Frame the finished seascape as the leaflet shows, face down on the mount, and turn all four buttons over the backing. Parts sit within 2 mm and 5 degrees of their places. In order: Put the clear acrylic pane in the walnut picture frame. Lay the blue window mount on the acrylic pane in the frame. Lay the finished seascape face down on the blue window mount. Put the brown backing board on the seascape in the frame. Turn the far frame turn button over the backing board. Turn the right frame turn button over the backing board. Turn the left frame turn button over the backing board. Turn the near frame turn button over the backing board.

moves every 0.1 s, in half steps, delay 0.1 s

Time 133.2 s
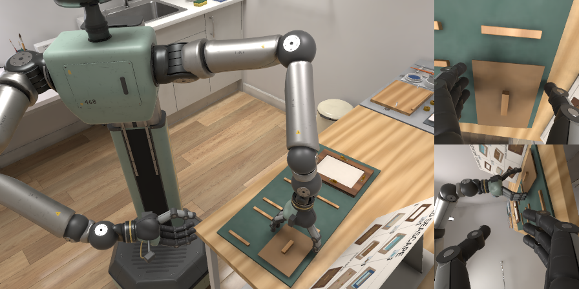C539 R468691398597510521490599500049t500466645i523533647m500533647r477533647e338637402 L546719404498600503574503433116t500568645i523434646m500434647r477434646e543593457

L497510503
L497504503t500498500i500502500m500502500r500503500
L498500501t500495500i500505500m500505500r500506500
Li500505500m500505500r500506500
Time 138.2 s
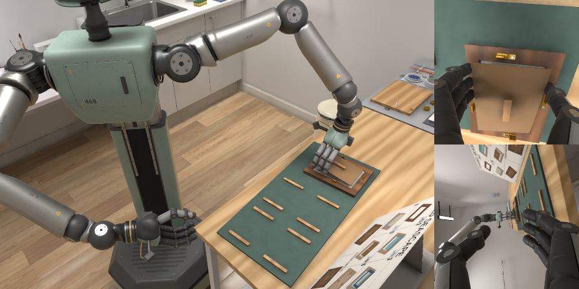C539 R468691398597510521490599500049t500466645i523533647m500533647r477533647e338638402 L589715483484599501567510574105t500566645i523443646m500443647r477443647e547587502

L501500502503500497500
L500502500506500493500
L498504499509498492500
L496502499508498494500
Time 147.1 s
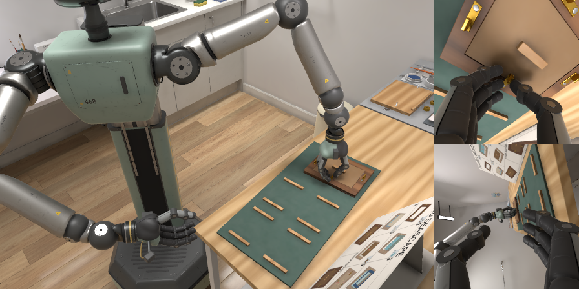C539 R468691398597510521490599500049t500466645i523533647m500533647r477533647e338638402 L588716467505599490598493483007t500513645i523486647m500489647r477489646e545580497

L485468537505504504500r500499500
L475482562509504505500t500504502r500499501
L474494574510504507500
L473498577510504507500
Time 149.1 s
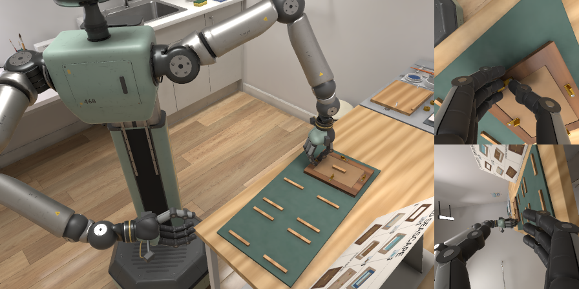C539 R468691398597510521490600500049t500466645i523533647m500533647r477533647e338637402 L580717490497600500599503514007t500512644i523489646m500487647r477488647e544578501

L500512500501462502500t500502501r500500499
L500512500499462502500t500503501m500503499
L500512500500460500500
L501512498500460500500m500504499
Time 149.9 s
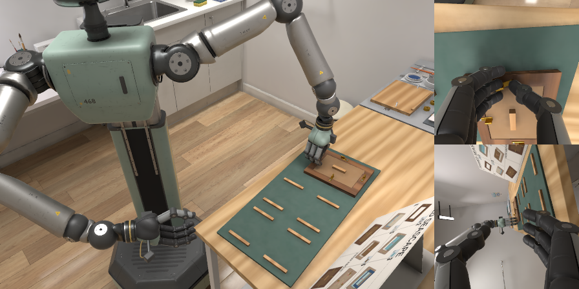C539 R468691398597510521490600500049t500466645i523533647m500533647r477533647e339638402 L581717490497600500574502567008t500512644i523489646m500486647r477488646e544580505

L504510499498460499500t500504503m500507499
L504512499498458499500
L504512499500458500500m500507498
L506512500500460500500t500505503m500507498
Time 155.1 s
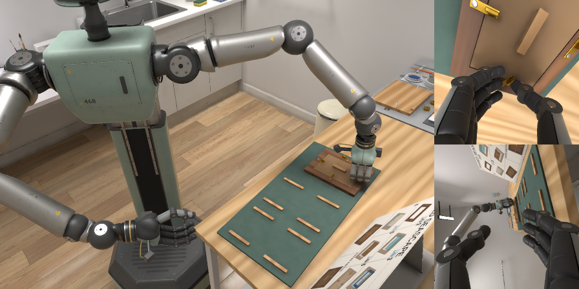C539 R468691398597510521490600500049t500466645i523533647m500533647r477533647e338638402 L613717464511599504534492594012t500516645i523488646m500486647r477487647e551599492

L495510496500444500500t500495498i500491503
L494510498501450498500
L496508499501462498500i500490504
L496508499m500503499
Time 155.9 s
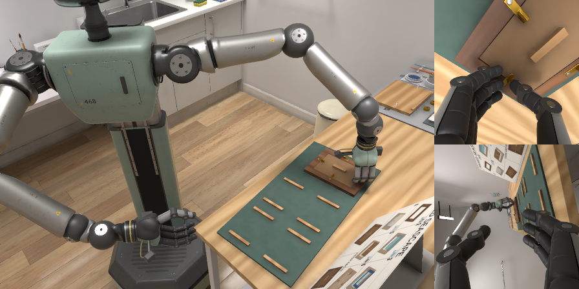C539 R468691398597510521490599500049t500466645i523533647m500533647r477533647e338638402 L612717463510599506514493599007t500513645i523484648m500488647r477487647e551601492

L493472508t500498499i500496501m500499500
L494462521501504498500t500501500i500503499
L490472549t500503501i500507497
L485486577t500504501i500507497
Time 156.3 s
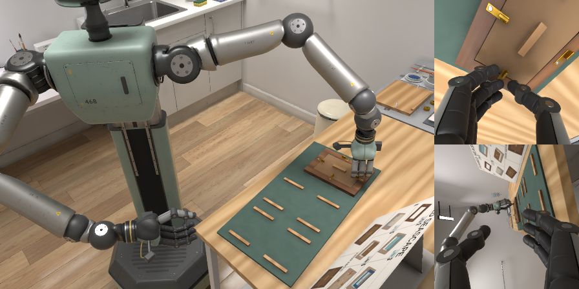C539 R468691398597510521490599500049t500466645i523533647m500533647r477533647e338637402 L611711466512599505524492597005t500511644i523481649m500488646r477487647e550594495

L486494590i500505498m500499500
L486498588
L488500574
L491498560
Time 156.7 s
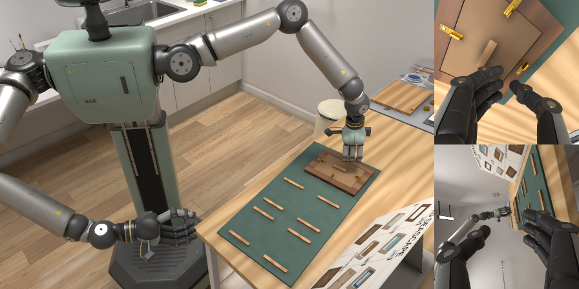C539 R468691398597510521490599500049t500466645i523533647m500533647r477533647e338637402 L609711485511599505524492597009t500514644i523487647m500488646r477487647e547586502

L492498533
L497498512
hold
hold
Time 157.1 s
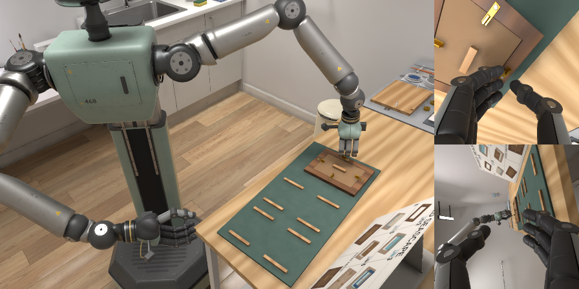C539 R468691398597510521490599500049t500466645i523533647m500533647r477533647e338638402 L608711491512599505524492597009t500514645i523487647m500487646r477487647e546584505

L498508501
L497518503499500502500
L498530501499498502500
L499534502500492500500
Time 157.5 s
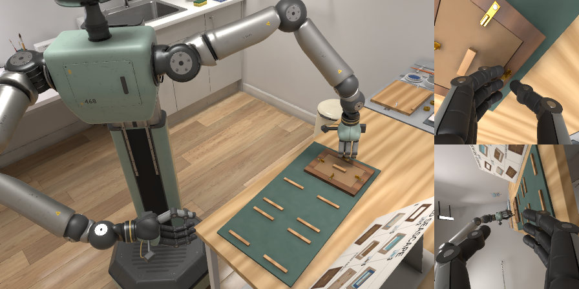C539 R468691398597510521490599500049t500466645i523533647m500533647r477533647e338638402 L608714491511599505524493597009t500514645i523487647m500487646r477487647e546586504

L499526502500474500500
L499514502498456499500
L498510501498448499500
L498510499500444500500i500496502
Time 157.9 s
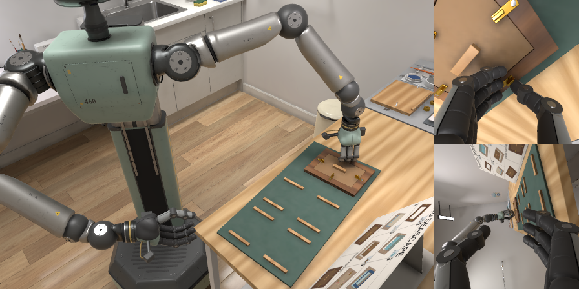C539 R468691398597510521490600500049t500466645i523533647m500533647r477533647e338637402 L608717491509599506501493600010t500515645i523491645m500487646r477487647e548591503

L499510498502442501500t500499500i500494503m500500501
L499510498502442501500
L499510498500442500500i500493503
L501510498500442500500i500492504m500501502
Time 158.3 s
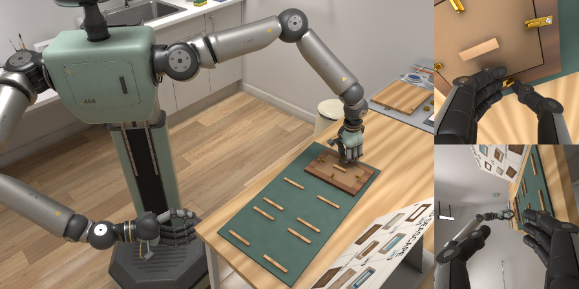C539 R468691398597510521490600500049t500466645i523533647m500533647r477533647e338638402 L607717490505599510460493592012t500516645i523491645m500487646r477487647e549594503

L501510498500442500500t500497500i500491504
L501510498502442501500i500490504
L502510501502442501500t500496499
L502510501502442499500i500489504
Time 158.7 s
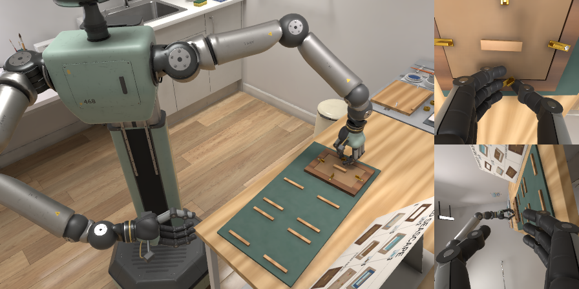C539 R468691398597510521490600500049t500466645i523533647m500533647r477533647e338638402 L607717488500599511427493568012t500517646i523490646m500487646r477487647e550598503

L502510501502442499500t500495498
L501512502502442501500i500489503
L503512503502442501500t500494498i500488504
L503512503504442501500
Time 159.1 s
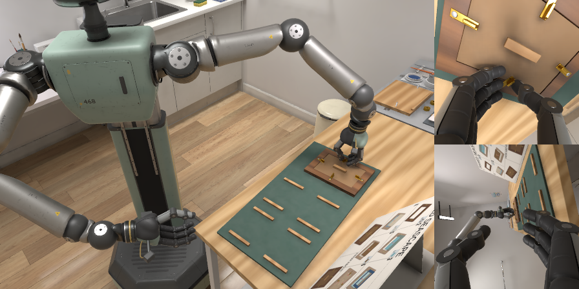C539 R468691398597510521490600500049t500466645i523533647m500533647r477533647e338638402 L608717487496600509405494532011t500516646i523489646m500487647r477487647e550601502

L503512505504442501500
L503512505503448503500t500493497i500488503
L500510506504474501500
L498510506504506501500i500488504
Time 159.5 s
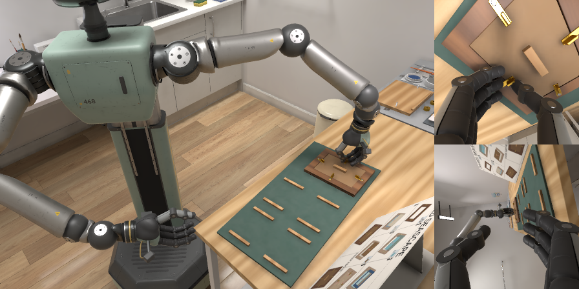C539 R468691398597510521490600500049t500466645i523533647m500533647r477533647e338638402 L609717486493599507400493495011t500516646i523488646m500488647r477487647e551605500

L498506508504534501500t500493497i500488504
L496500507504548501500t500493497
L496488505502536501500t500494498m500499501
L497474503502518501500i500494503m500500499
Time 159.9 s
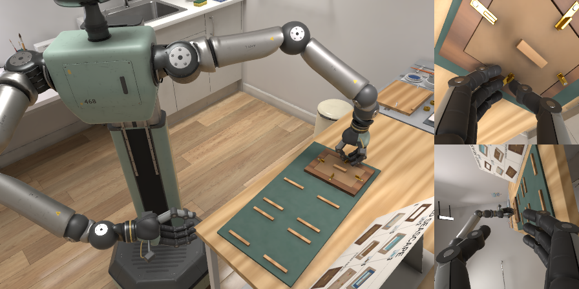C539 R468691398597510521490599500049t500466645i523533647m500533647r477533647e339638402 L609717487495599510402493520006t500511644i523482648m500487648r477487647e551603501

L496466501502508501500t500501501i500500501
L496468501t500504502i500508498
L497480503t500505502i500509497
L497494503i500508497
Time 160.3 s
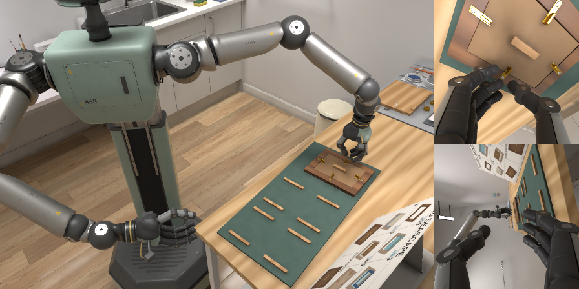C539 R468691398597510521490599500049t500466645i523533647m500533647r477533647e338637402 L608711487496599511404493525006t500511644i523481649m500488647r477487647e550599503

hold
hold
L496498501500512500500
L493498502500526500500
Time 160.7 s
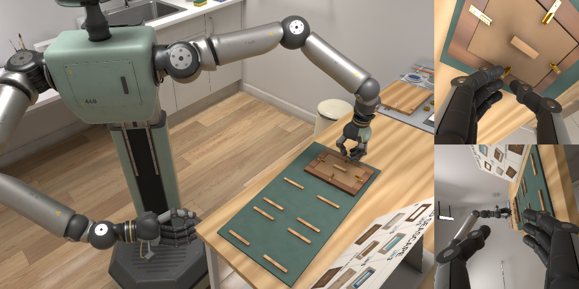C539 R468691398597510521490599500049t500466645i523533647m500533647r477533647e338637402 L608711487495599511404493526008t500514645i523487647m500488647r477487647e550599503

L489496503501546498500
L486496504501564498500
L482498503500582500500
L480498504500594500500e489472516
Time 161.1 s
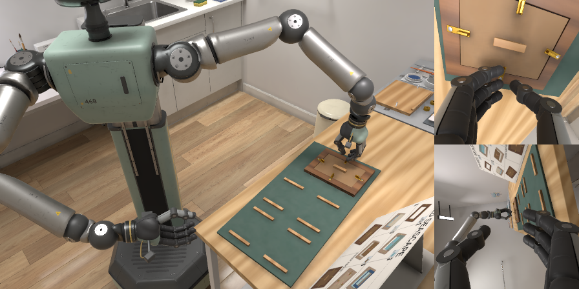C539 R468691398597510521490599500049t500466645i523533647m500533647r477533647e338637402 L606711487500599512422493562009t500514645i523487647m500488647r477487647e549595504

L480498504499598498500
L480498503499596498500
L480498504500598500500
L480498504500598500500
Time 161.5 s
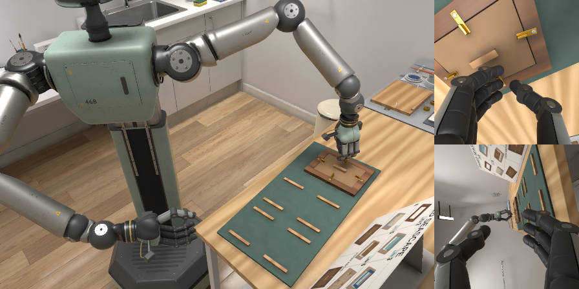C539 R468691398597510521490599500049t500466645i523533647m500533647r477533647e338638402 L603711488508599508485493599009t500514645i523487647m500488647r477487647e546587508

L482498505501596498500
L482498505501596498500
L482498505500598500500
L482498505500600500500
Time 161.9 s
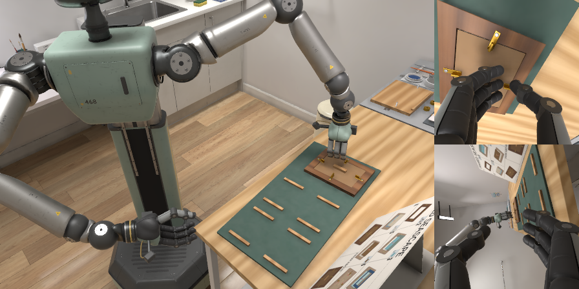C539 R468691398597510521490599500049t500466645i523533647m500533647r477533647e338638402 L599711488512599501555493583009t500514645i523487647m500488647r477487647e543580507

L482498503501598498500
L482498505501596498500
L482498505500598500500
L484498504500600500500
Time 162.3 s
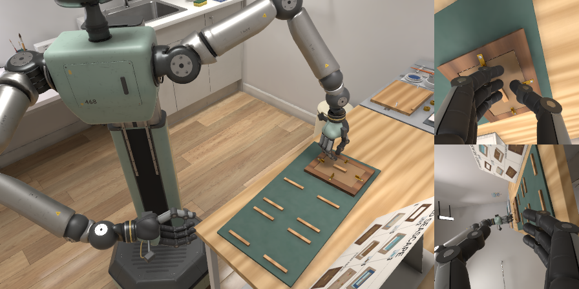C539 R468691398597510521490599500049t500466645i523533647m500533647r477533647e338638402 L595711489509599493597493524009t500514645i523487647m500488647r477487647e542576504

L484498506498598499500
L484498506498596499500
L482498503501596498500
L480498503501600498500
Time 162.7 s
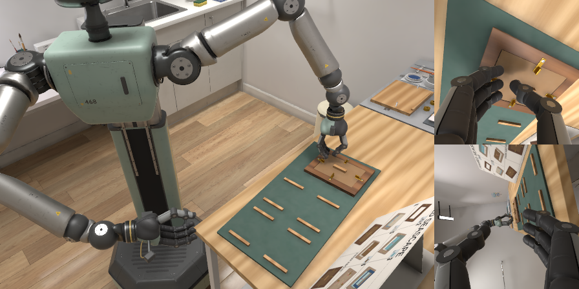C539 R468691398597510521490599500049t500466645i523533647m500533647r477533647e338638402 L592711490501599489587493452009t500514645i523487647m500488647r477487647e543576499

L480500503500598500500
L484500504500596500500
L485498502501596498500
L482498503501598498500
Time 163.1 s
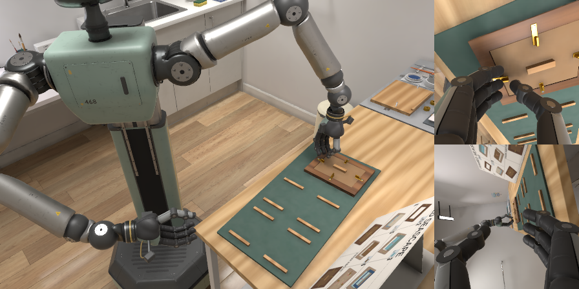C539 R468691398597510521490599500049t500466645i523533647m500533647r477533647e338638402 L588711490493599491531494405009t500514645i523487647m500488647r477487647e544576491

L483498501498588499500
L485498502498572499500
L489498503500552500500
L493498502500534500500
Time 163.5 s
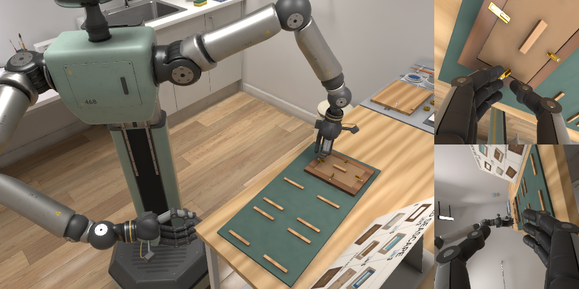C539 R468691398597510521490599500049t500466645i523533647m500533647r477533647e338638402 L585711490489599496471493405009t500514645i523487647m500488647r477487647e544577483

L496498501500518500500
hold
hold
L499506504
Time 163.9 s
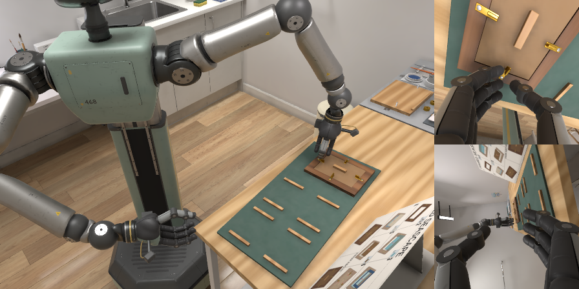C539 R468691398597510521490599500049t500466645i523533647m500533647r477533647e338638402 L585711490488599498460493409009t500514645i523487647m500488647r477487647e544577480

L501516504500498500500
L501528504499494502500
L501532504499488502500
L500524506500474500500
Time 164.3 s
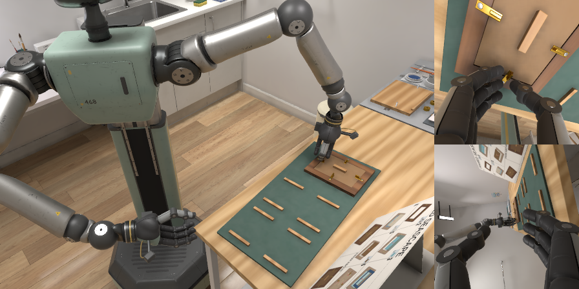C539 R468691398597510521490599500049t500466645i523533647m500533647r477533647e338638402 L585716491487599497463493407009t500514645i523487647m500488647r477487647e545580481

L499514504500460500500
L499512504500452500500
L498510506500448500500i500495503
L500508506499452502500m500498501
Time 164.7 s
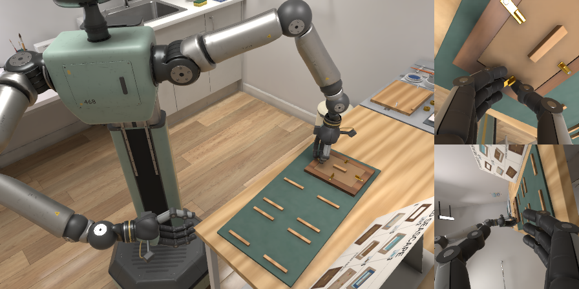C539 R468691398597510521490600500049t500466645i523533647m500533647r477533647e338638402 L585717491490599494492493401010t500516646i523492645m500488645r477487647e546582485

L498508506499464502500i500492503m500498502
L498508506499494502500t500497499
L497506503499524502500i500489504m500498502
L498502501500540500500i500489504
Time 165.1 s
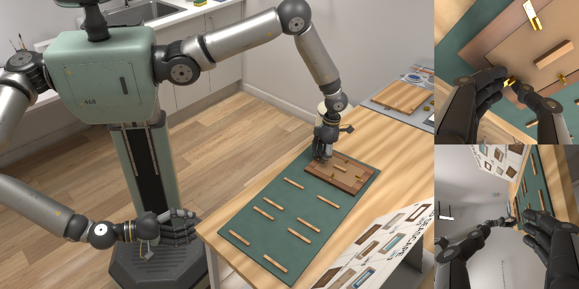C539 R468691398597510521490600500049t500466645i523533647m500533647r477533647e338638402 L586717491490599493505493400010t500516646i523492645m500489646r477487647e546582487

L498498501500544500500t500496498i500489504m500497502
L498484501499532502500
L498468501499516502500
L499466502t500499500i500499500m500501499
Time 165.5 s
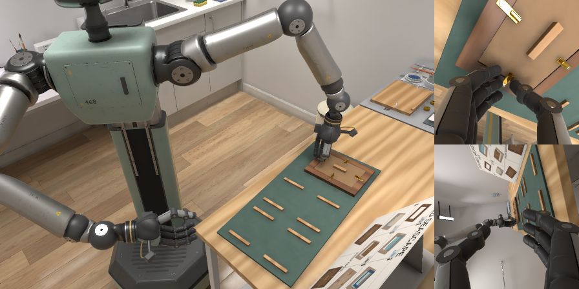C539 R468691398597510521490599500049t500466645i523533647m500533647r477533647e338638402 L586715491489599495480493402009t500513644i523482648m500486648r477487647e546581484

L498472501t500501501i500505499
L495484503i500506498
hold
Li500503499
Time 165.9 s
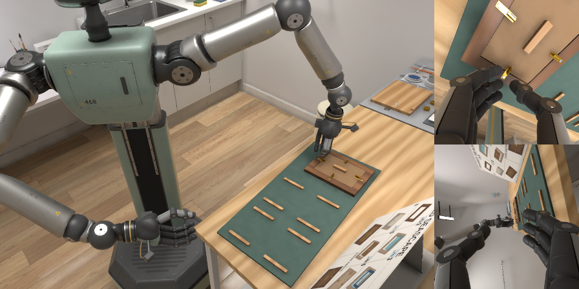C539 R468691398597510521490599500049t500466645i523533647m500533647r477533647e338638402 L586710492488599496479493403009t500514645i523485647m500487647r477487647e544577483

hold
Lt500502500i500499500m500498500r500498500
L498492501t500505500i500495500m500495500r500495500
L498486501t500509500i500492500m500492500r500492500
L491476503t500511500i500490500m500489500r500489500
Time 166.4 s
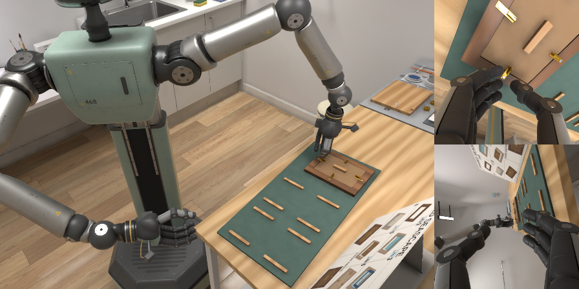C539 R468691398597510521490599500049t500466645i523533647m500533647r477533647e338638402 L586710491488599496479493403012t500515645i523486647m500486647r477486647e544577483

L479470506501500498500t500512500i500488500m500488500r500488500
L466464509502500494500t500513500i500488500m500488500r500488500
L452460513502500492500t500513500i500488500m500488500r500488500
L437460517502502492500t500513500i500488500m500488500r500488500
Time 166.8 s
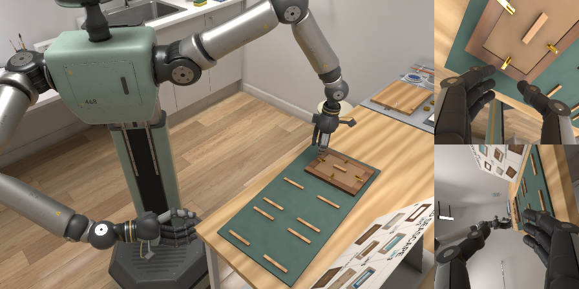C539 R468691398597510521490599500049t500466645i523533647m500533647r477533647e338638402 L582704492490599496479494402036t500527645i523473647m500474647r477473647e540570482

L426462518505502491500t500513500i500488500m500488500r500488500
L430470519505500491500t500510500i500490500m500490500r500490500
L441476516502500492500t500507500
L457484512501500496500
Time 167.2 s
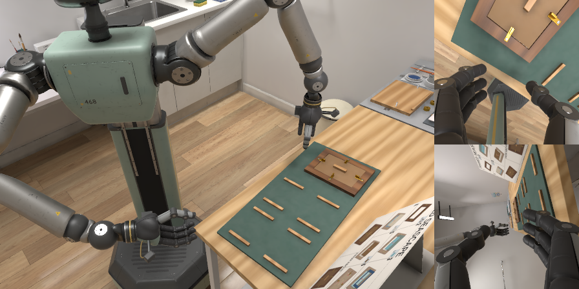C539 R468691398597510521490600500049t500466645i523533647m500533647r477533647e338638402 L568696496498600499478499403063t500541645i523460647m500460647r477460647e532558477

L474490509501500498500
L488496505
hold
L498498501
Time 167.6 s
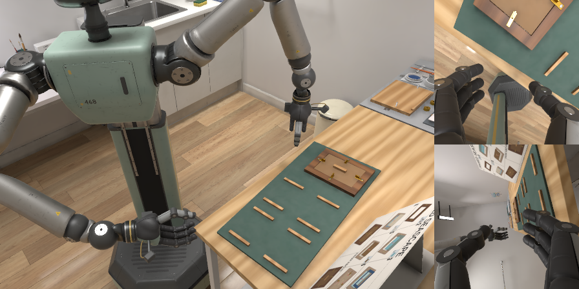C539 R468691398597510521490599500049t500466645i523533647m500533647r477533647e338638402 L561694497500600500477500403069t500544645i523457647m500457647r477457647e528555476

hold
hold
hold
hold
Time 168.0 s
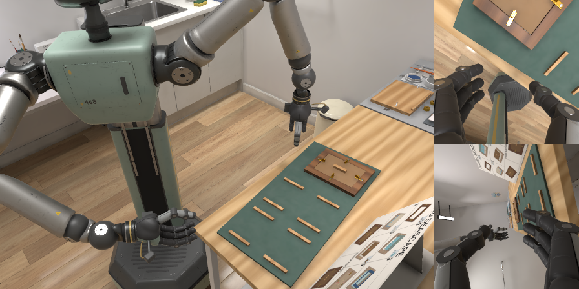C539 R468691398597510521490599500049t500466645i523533647m500533647r477533647e338638402 L561694497500600500477500403069t500544645i523457647m500457647r477457647e528555476

hold
hold
hold
hold
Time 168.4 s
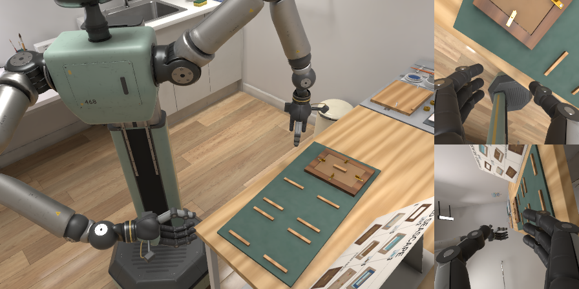C539 R468691398597510521490599500049t500466645i523533647m500533647r477533647e338638402 L561694497500600500477500403069t500544645i523457647m500457647r477457647e528555476

done
